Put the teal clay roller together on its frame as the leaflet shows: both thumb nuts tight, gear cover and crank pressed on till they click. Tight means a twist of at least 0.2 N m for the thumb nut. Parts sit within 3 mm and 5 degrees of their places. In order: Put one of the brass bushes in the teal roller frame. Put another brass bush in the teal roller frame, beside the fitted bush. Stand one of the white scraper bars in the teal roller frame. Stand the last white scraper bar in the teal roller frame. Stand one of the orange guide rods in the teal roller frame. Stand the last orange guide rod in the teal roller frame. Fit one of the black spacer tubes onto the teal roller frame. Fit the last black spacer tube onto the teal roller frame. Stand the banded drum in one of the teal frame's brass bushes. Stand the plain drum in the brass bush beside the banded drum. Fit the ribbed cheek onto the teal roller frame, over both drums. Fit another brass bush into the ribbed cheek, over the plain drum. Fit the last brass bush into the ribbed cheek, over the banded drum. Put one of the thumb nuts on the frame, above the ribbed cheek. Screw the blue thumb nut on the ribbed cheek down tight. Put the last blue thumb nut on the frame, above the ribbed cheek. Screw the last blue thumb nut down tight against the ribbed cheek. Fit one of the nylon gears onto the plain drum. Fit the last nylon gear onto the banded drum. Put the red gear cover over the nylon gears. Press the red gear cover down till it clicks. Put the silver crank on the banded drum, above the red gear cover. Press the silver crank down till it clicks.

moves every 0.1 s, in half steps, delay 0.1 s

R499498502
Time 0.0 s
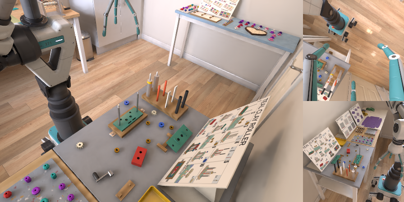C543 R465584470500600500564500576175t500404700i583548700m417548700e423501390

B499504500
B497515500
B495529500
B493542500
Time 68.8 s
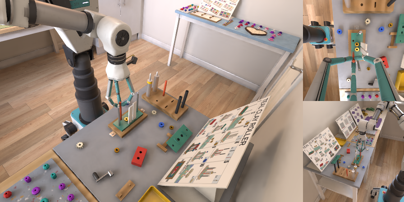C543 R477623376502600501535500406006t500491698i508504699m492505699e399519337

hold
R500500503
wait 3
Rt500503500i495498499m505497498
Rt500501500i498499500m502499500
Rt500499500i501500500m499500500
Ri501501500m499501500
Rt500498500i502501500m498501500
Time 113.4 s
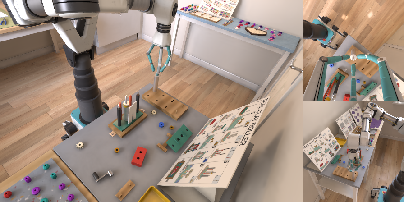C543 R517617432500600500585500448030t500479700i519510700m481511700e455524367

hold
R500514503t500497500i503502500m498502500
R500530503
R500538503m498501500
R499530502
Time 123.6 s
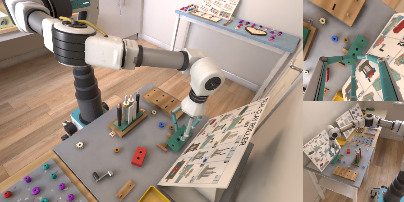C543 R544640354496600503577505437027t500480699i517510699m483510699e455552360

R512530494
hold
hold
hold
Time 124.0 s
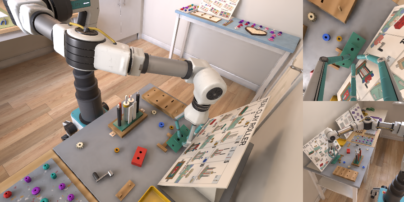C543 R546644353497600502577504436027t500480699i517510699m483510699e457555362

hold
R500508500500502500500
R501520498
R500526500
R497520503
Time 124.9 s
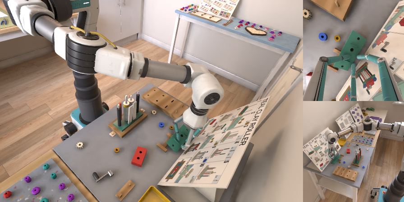C543 R546649352497600503577504436027t500480699i517510699m483510699e457558362

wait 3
R497498503t500499500
hold
hold
R495498496
R490498490
R487500484
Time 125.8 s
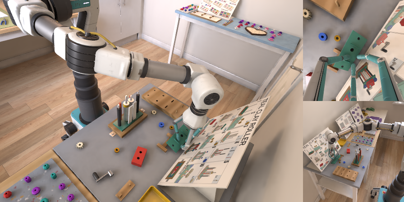C543 R545649352497600503577504436027t500480699i517510699m483510699e457558361

R487500481
R488500483
R488498483
R487498484t500499501
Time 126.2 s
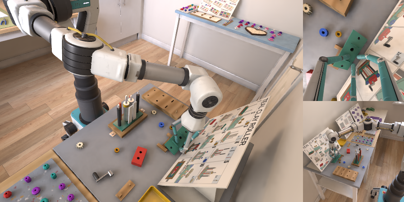C543 R543649349497600503577504436027t500480699i517510699m483510699e455558360

R484498485
R484500485
hold
Rt500497501
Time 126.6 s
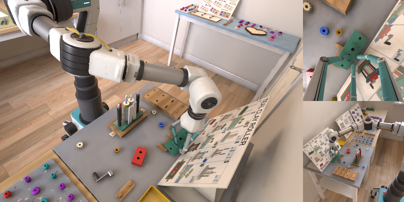C543 R543649348498600503576504436026t500482699i517510699m483510699e454558358

hold
Rt500496501
hold
R489500491t500495501
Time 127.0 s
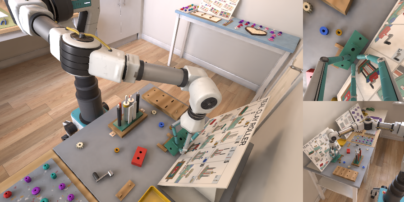C543 R543649348498600503576504435026t500482699i517510699m483510699e454558358

R494500498
R499494504t500495501e513496516
R499484507t500495501
R506480512t500495501
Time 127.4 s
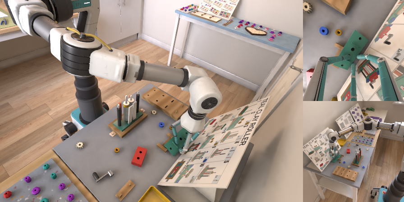C543 R543648348497600503576504435027t500480700i517510699m483510699e455557359

R515484520
R523490529t500501499
R526494534t500503499
R521496528
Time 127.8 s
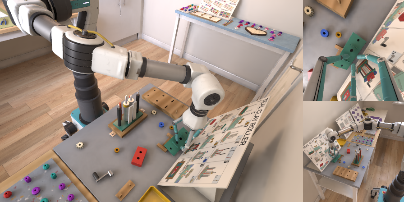C543 R546646351497600503576504436029t500477700i517510699m483510699e458557363

R512498517t500502500
hold
hold
hold
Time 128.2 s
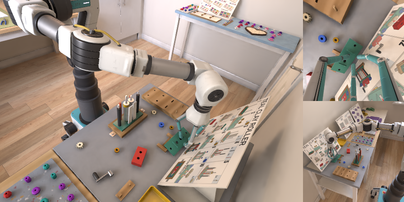C543 R548646354497600503576504436027t500480699i517510699m483510699e460557365

R499506504
R499514504498500499500
R496516505497500497500
R495508506495500496500
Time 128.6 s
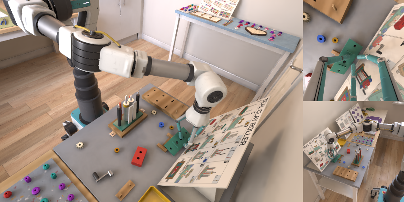C543 R548648354497600502577503436027t500480699i517510699m483510699e459558365

R493500505497500495500
R495498506495500493500
R494498508495500493500
R494496508494500492500
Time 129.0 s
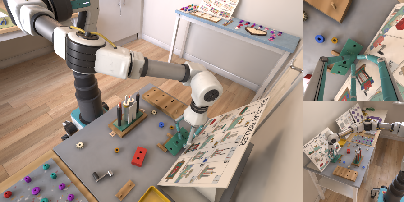C543 R548649354501600499577499436026t500482699i517510699m483510699e456557361

R494496508494500492500e484486482
R492496509494500492500t500497501
R494496508495500493500
R494496508495500493500t500496501
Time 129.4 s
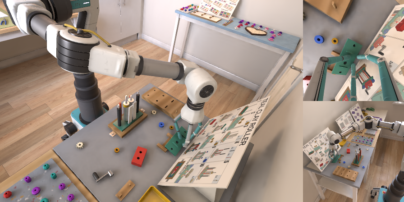C543 R547648355505600495576493436025t500482699i517510699m483510699e453554357

R492498506494500492500
R491498508492500491500t500495501
R490498510492500491500
R490498510492500491500t500494501
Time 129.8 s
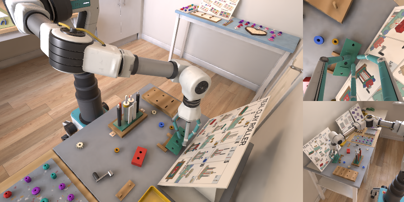C543 R546648355511599491576486436026t500482699i517510699m483510699e449553354

R490498510492500491500
R490498510492500491500t500494502
R490498510492500491500
R490498510492500491500
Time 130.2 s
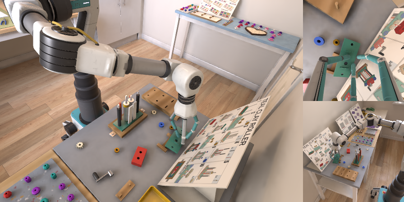C543 R545647356516598486575478437027t500480700i517510699m483510699e446551351

R490500510490500490500m500501501
R490500510490500490500t500495501
R488500508492500491500
R486500504494500492500m499500500
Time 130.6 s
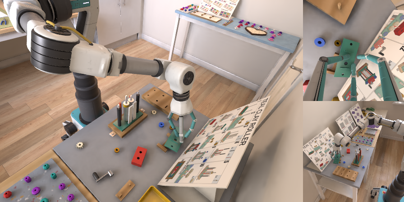C543 R544647357521596481573472438027t500480700i517510699m483510700e443550349

R484500497495500493500
R484500492t500496501e482496488
R486500491
R492502494
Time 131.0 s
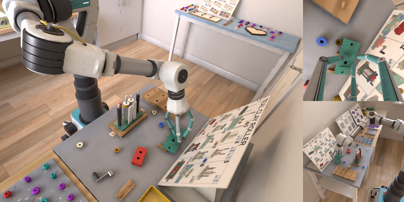C543 R542646356524595480573468439028t500479700i517510699m482510700e440549347

hold
Rt500497501
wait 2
R489502494502500501500
R480500486t500497501
